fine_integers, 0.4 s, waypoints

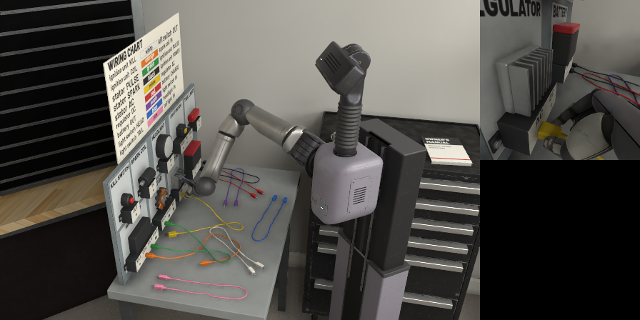R 375 -531 56, 49 -46 -74, -69 -72 0, 5, tips 10 27 103, 13 51 106, 5 38 53, -9 36 46. Base. Camera 836 1043 1122, -35 -80 -49, -91 40 -1
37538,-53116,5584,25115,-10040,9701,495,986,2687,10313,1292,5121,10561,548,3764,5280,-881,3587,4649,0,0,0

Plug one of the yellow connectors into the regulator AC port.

37489,-53232,5417,25119,-9998,9739,0,970,2587,10311,1291,5221,10562,546,3770,5278,-882,3591,4641,-3,4,1
